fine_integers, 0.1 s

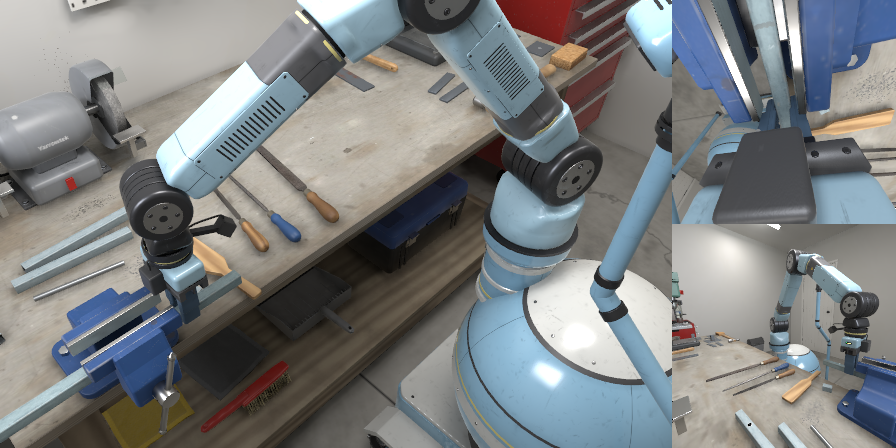R 393 662 78, 0 0 -100, 100 0 0, 20. Camera -179 901 793, 52 -52 -68, -70 -71 1
39271,66242,7818,22187,22224,24,1957

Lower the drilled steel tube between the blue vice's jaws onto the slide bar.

39311,66249,7795,22188,22225,18,5657
